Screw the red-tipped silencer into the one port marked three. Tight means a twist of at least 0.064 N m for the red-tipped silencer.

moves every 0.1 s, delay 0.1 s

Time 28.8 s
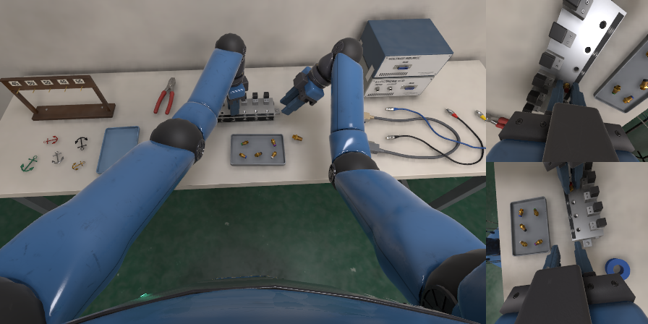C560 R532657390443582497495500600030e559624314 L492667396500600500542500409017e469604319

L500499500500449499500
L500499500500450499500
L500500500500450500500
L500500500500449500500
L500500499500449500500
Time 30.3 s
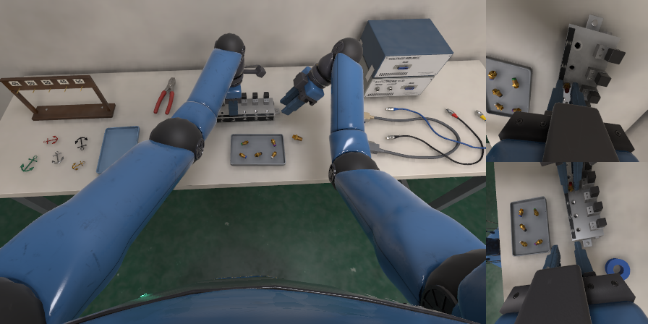C560 R532657390443582497495500600030e559624314 L492668396500600500481500598017e469603320

L500499500500451500500
L500499500500458500500
L500500499500467500500
L500500499500482500500
L500500500500494501500
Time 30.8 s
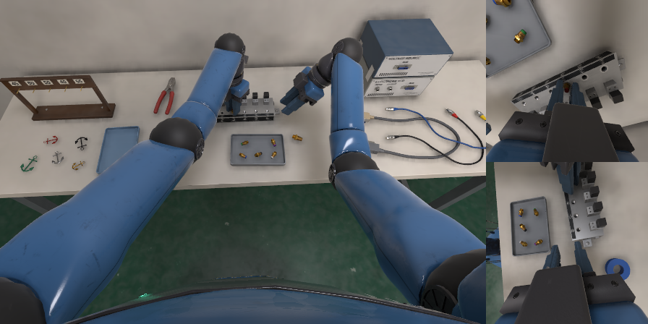C560 R532657390443582497495500600030e559624314 L492667396500600500415500552017e469603320

hold
hold
L500499499500501500483
hold
L500500500
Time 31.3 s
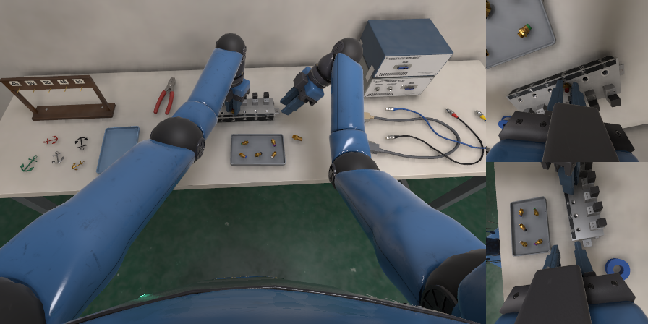C560 R532657390443582497495500600030e559624314 L492667396500600500412500548017e469603320

hold
hold
hold
L500500499500502500500
L500500499500512500500
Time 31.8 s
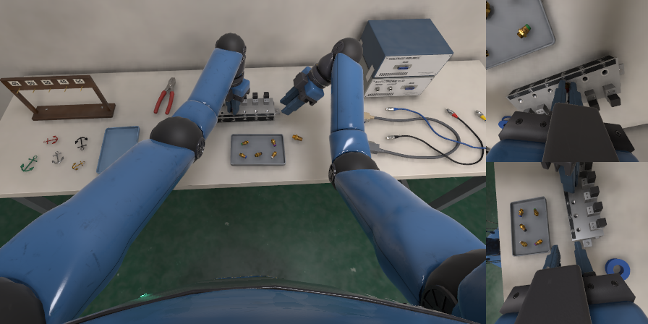C560 R532657390443582497495500600030e559624314 L492667396500600500412500548009e469603320

L500500499500525500500
L500500499500538500500
L500500499500547500500
L500500499500550500500
L500500500500550500500
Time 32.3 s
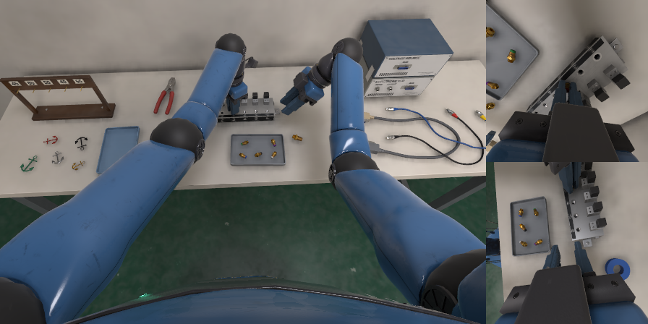C560 R532657390443582497495500600030e559624314 L492667396500600500450500587009e469604319

L500500500500551500500
L500500500500551500500
L500500500499551500500
L500500499499551500500
L500500499500550500500
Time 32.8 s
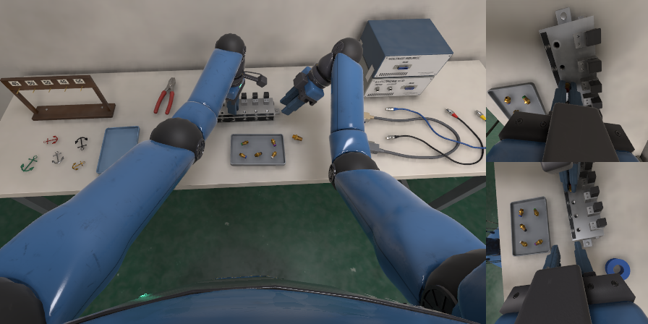C560 R532657391443582497495500600030e559624314 L492668396500600500543500590009e469603320

L500500500500550500500
L500500500500551500500
L500500500500551500500
L500500500500551500500
L500500500500551500500
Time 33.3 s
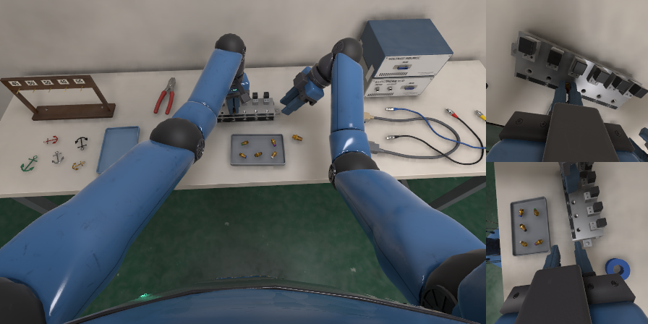C560 R532657391443582497495500600030e559624314 L492668396500600500599500516009e469603320

L500500500500551500500
L500500500500550500500
L500500500500550500500
L500500500500551500500
L500500500500551500500
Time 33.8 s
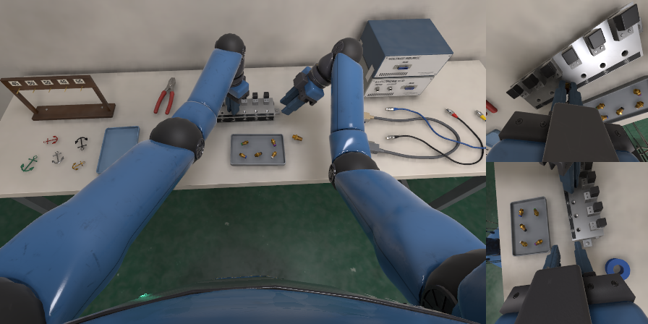C560 R532657391443582497495500600030e559624314 L492668396500600500570500428009e469603320

L500500500500551500500
L500500500500551500500
L500500499500550500500
L500500499500550500500
L500500499500551500500
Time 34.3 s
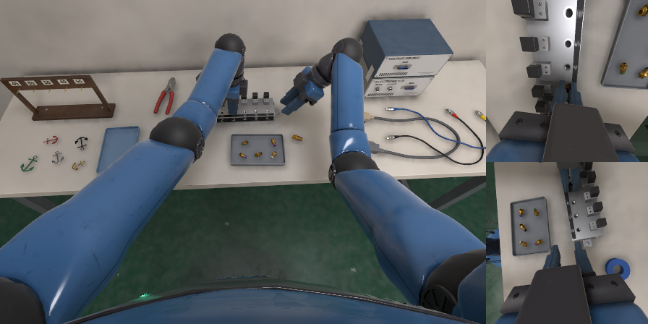C560 R532657391443582497495500600030e559624314 L492668396500600500481500402009e469603320

L500500499500551500500
L500500499500551500500
L500500499500551500500
L500500499500549500500
L500500499500542500500
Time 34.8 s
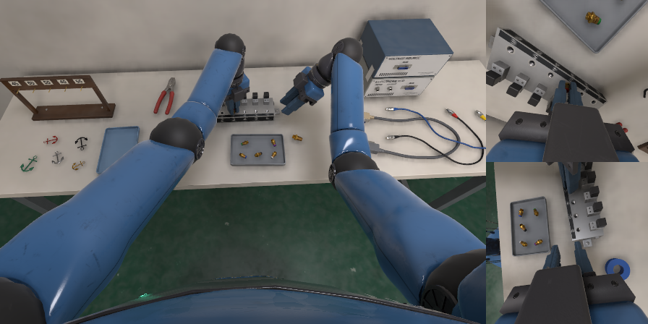C560 R532657390443582497495500600030e559624314 L492668396500600500408500461009e469603320

L500500499500533500510
L500500499500518500508
hold
L500499500
L500499500500498500500
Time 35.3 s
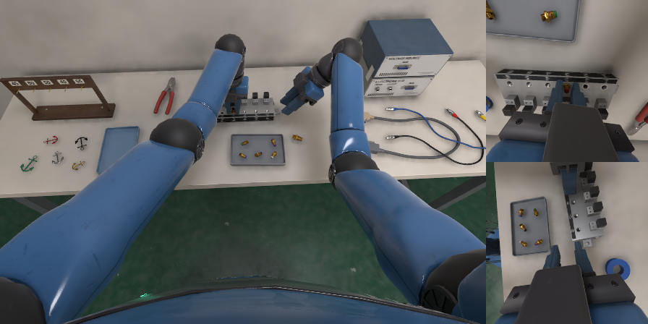C560 R532657390443582497495500600030e559624314 L492668396500600500400500509019e469603320

L500499500500487500500
L500499500500474500500
L500499500500462500500
L500500500500454500500
L500500500500450500500
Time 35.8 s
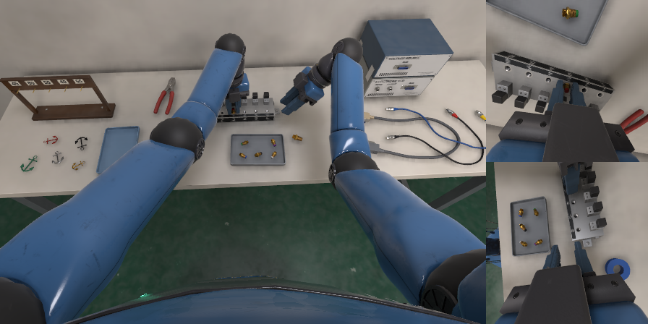C560 R532657390443582497495500600030e559624314 L492668396500600500404500473017e469603320

L500499500500449500500
L500499500500449500500
L500500499500450500500
L500500499500450500500
L500500500500449500500
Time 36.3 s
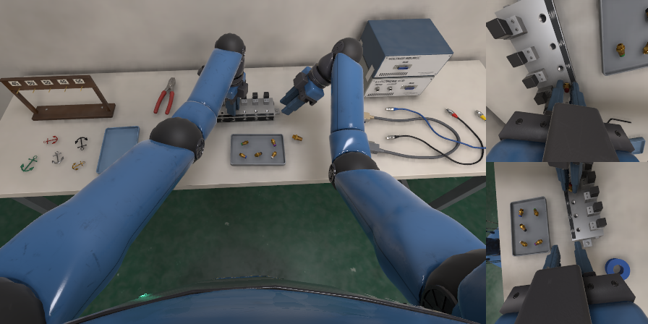C560 R532657391443582497495500600030e559624314 L492668396500600500467500406017e469603320

L500499500500449500500
L500499500500449500500
L500500500500450500500
L500500500500450500500
L500499499500449500500
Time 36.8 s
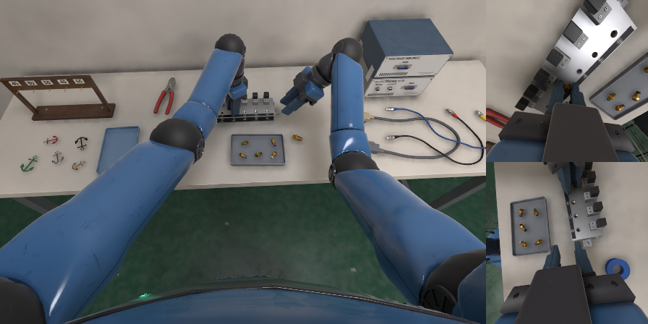C560 R532657390443582497495500600030e559624314 L492668396500600500559500419017e469603320

L500499499500449500500
L500500500500450500500
L500500500500450500500
L500499500500449500500
L500500500500449500500
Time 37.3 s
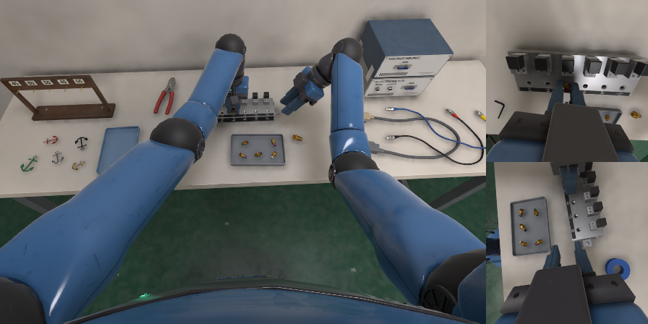C560 R532657391443582497495500600030e559624314 L492668396500600500600500502017e469603320

L500500500500449500500
L500499499500449499500
L500499500500449499500
L500500500500450500500
L500499500500449500500
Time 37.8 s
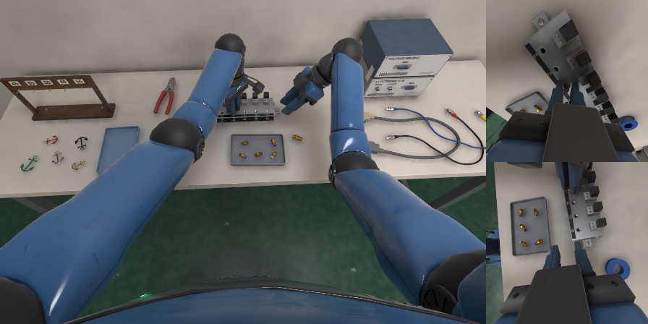C560 R532657390443582497495500600030e559624314 L492668396500600500555500583017e469603320

L500500499500449500500
L500500499500450500500
L500500500500450500500
L500500500500449500500
L500499500500450500500
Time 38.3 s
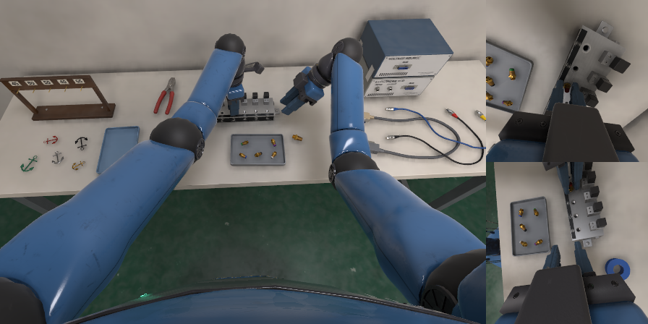C560 R532657390443582497495500600030e559624314 L492668396500600500463500593017e469603320

L500499500500458500500
L500499500500468500500
L500500499500482500500
hold
hold
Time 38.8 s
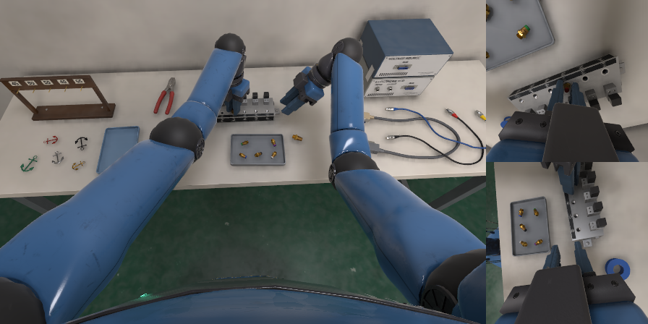C560 R532657390443582497495500600030e559624314 L492668396500600500413500549017e469603320

L500499500
hold
hold
L500500500500500500483
hold
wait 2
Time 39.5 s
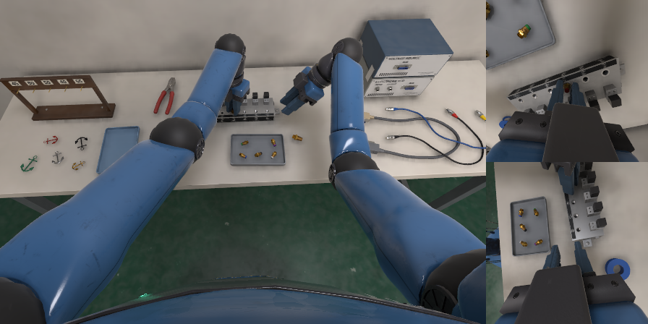C560 R532657390443582497495500600030e559624314 L492668396500600500413500549017e469603320

hold
hold
L500499499500507500500
L500499499500519500500
L500499499500532500500
